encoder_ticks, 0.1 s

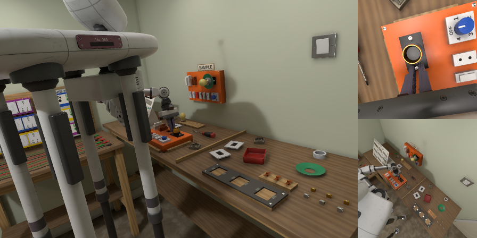R joints -78 104 95 126 69 73 -111, 597 59 71, -9 -20 -98, -92 38 0, 8. Torso joints 644. Base. Camera -395 -673 465, 80 54 -26, 53 -84 -13
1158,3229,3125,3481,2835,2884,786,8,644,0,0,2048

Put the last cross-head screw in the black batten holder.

1160,3226,3131,3481,2841,2880,786,0,644,0,0,2048
